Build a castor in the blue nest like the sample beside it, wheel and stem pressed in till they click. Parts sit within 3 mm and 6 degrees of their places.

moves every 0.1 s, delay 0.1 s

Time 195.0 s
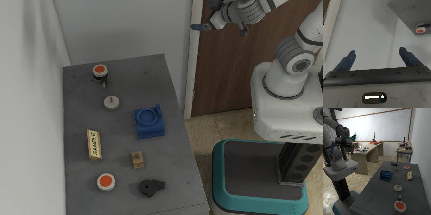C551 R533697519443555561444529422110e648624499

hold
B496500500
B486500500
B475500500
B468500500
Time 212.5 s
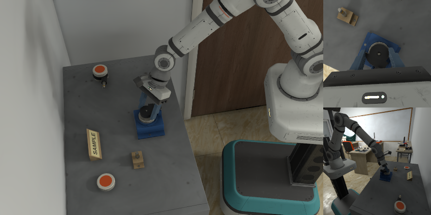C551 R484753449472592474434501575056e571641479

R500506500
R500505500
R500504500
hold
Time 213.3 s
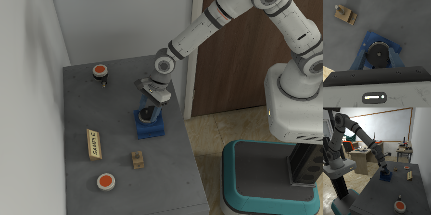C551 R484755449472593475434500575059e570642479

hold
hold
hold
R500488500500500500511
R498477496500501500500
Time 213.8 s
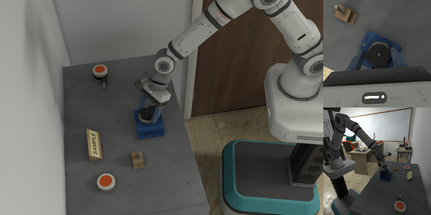C551 R484755449472593475434501575067e571642479

R491476482500502501500
R483485466500503501500
R476492455499504501500
R474495453499505501500
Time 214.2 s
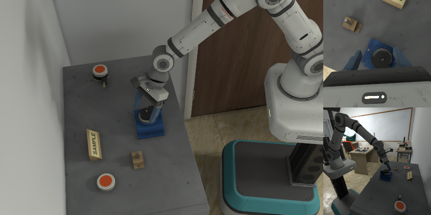C551 R479747440470592475436500577078e570643474

R475497452499505501500
R475499452499505502500
R474501452499505502500
R475502452499504502500
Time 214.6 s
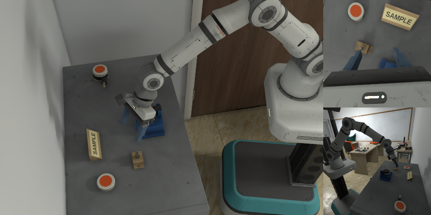C551 R470746422468592476442500581078e565650466

R475505452499504502500
R475509453499505502500
R477513457499505502500
R480516463499504501500
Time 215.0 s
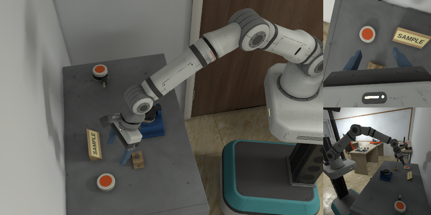C551 R458749399464591478448500585078e556668452

R486519473499503501500
R492520484499502501500
R497513493
hold
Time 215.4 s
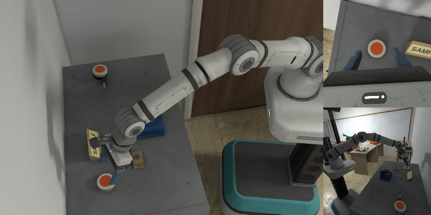C551 R453757389462590479451500587078e552679447

hold
hold
hold
hold
R497510499
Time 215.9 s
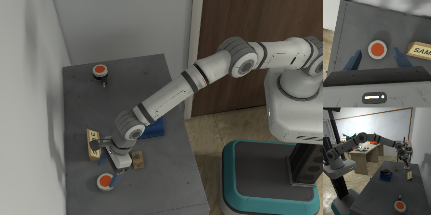C551 R453757389462590479451500587078e552679447

R495520498
R494525497
R496521498
R498515499500500501500
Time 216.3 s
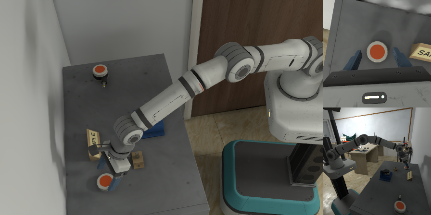C551 R451764388462590479451500587078e550685446

R499510499
R500506500
hold
hold
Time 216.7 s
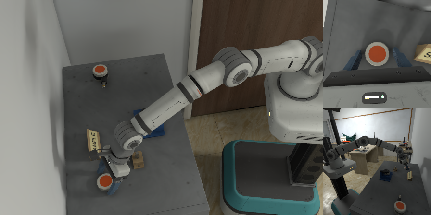C551 R450769388461590479451500587078e549688445

hold
hold
hold
R500500500500500500466
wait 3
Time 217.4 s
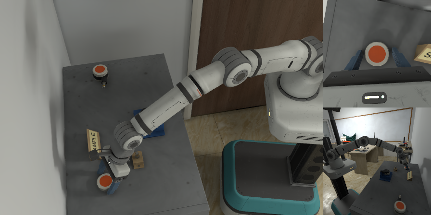C551 R450769388461590479451500587065e549688445

hold
hold
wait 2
R501493501500501500500
R502481503
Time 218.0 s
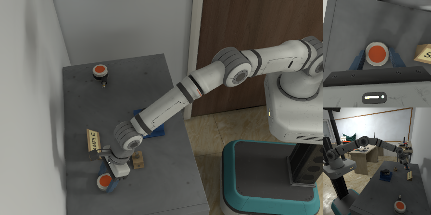C551 R450769388461590479451500587059e549687445

R507471511500502500500
R513467524500504500500
R518469535500505500500
R522473541500505500500
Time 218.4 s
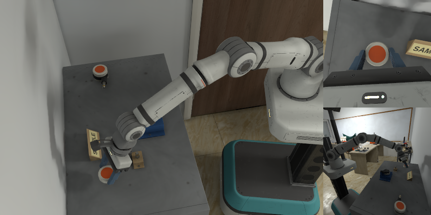C551 R453759393460590480454500589059e553677448

R525478545500505499500
R526481547500505499500
R526484548500505499500
R526487548501505500500
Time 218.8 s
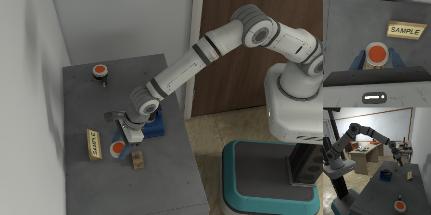C551 R464748414459590483462500592059e564653461

R526489549501505500500
R526491549500505500500
R525494548500505499500
R524497545500505499500
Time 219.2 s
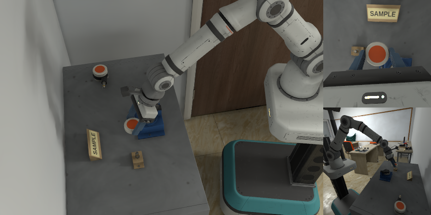C551 R475744435457589486469500595059e574641472

R521501538501504499500
R516505529501503500500
R510507519500502500500
hold
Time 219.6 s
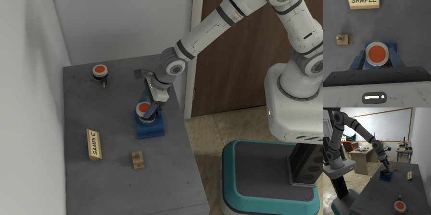C551 R482745449457590488473500596059e578637476

hold
hold
hold
R500502500
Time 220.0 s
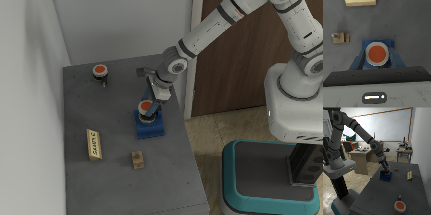C551 R483746451457590488474500597059e578636477

R500504500501501500500
R500505500
R500504500
R500505501
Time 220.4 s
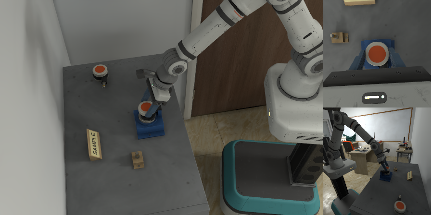C551 R483747451457590490475499597059e577637477

R500506500
R500507500
R500508500
R500509500
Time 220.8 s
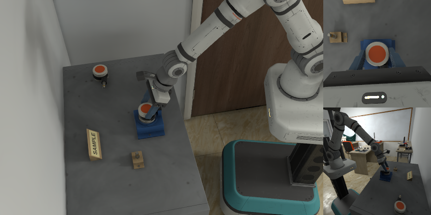C551 R483750451457590490475499597059e576638476

R500510500
R501514500
R501519500
R501520500
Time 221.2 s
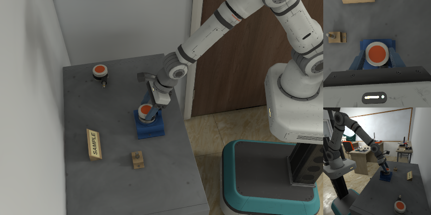C551 R483751451456589489475499597059e575639476

R501518500
R501512500
R501505500
R501501500
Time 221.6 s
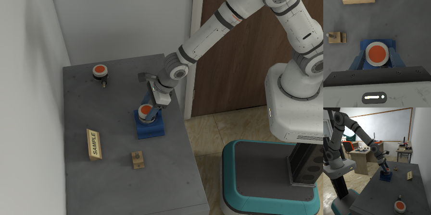C551 R483751451455589489475500597059e575638476

R501497500
hold
R500497500
hold
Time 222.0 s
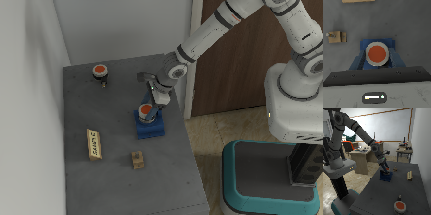C551 R483751451457590490475499597059e576638476

hold
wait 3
R501499500
hold
hold
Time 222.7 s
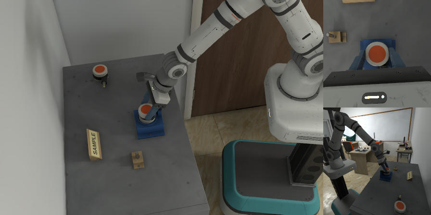C551 R483751451457590490475499597059e576638476

R500499500
hold
R500500500500499500512
R500502500
R500503501500500500500
hold
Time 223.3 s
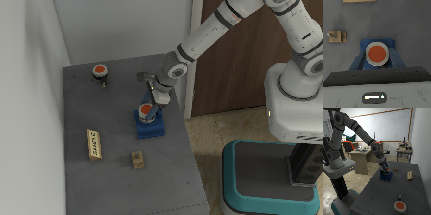C551 R483751451457590489474499597063e576638476

hold
hold
R500489500
R500479497
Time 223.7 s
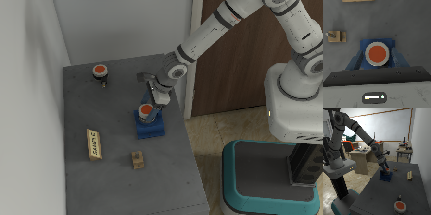C551 R483751451458590489475499597071e575638476

R498478483500498499500
R496486467501495497500
R493493456501493497500
R493497453501493497500
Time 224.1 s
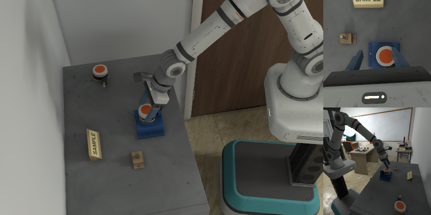C551 R481743439461591488469499595071e577638472

R494500452501494497500
R494503452501494497500
R494507456500494497500
R495511462500494497500
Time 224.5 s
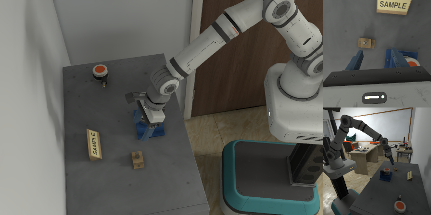C551 R479744420466593486460500592071e572645463

R496515473500495498500
R498517483500496499500
R500511492
R500504497500499500500
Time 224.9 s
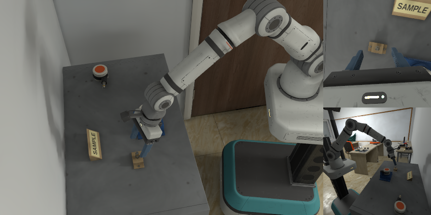C551 R478750411469594484455500589071e568651458

R500500500
hold
hold
hold
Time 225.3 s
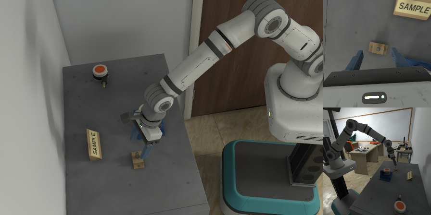C551 R478751411469594484455500589071e567651458

R498510500500500500463
R496520499
R495525499
R497523499
